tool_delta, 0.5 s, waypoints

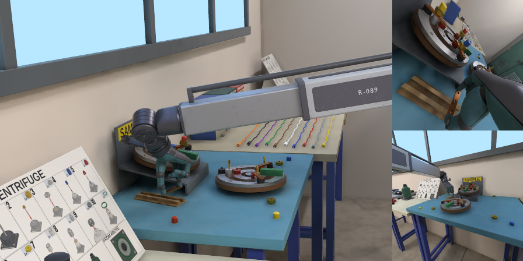R -88 476 1483, 0 100 0, 60 0 80, 32, tips 15 10 122, 15 82 123, 6 33 78, -8 30 71, -17 30 62. Base. Camera 1369, -1 21 98, 100 4 0

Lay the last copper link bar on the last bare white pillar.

R485550462500500445485t501512499i501486499m500498493r500499494l500501496 B500500500
